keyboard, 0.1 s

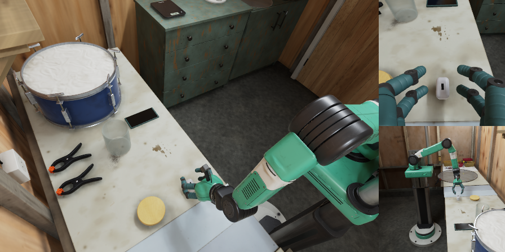R 101 754 346, -41 70 59, 82 0 57, 48, tips 18 -32 146, 18 32 147, -18 32 147, -18 -32 147. Camera 842, 9 78 62, 99 -12 0

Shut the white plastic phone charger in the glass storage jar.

> a1 f10 w3
